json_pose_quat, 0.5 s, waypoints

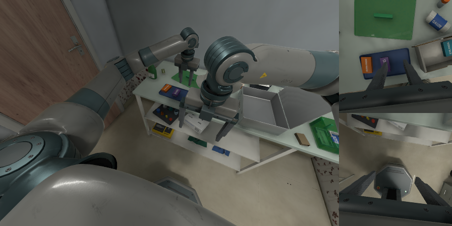R 362 17 900, 0 0 -100, 0 -100 0, 128. L 721 186 821, 14 0 -99, -6 -100 -1, 50. Base. Camera 125 32 1268, 57 25 -78, 41 -91 0
{"right": {"position": [0.362, 0.017, 0.900], "rotation": [0.001, 1.000, 0.000, -0.001], "gripper": 0.128}, "left": {"position": [0.721, 0.186, 0.821], "rotation": [0.001, -0.997, 0.031, -0.069], "gripper": 0.050}, "base": [0.000, 0.000, 0.000]}

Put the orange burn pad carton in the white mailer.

{"right": {"rotation": [0.001, 1.000, 0.000, -0.002]}, "left": {"position": [0.724, 0.314, 0.805], "rotation": [-0.002, -0.996, 0.079, -0.029], "gripper": 0.056}}
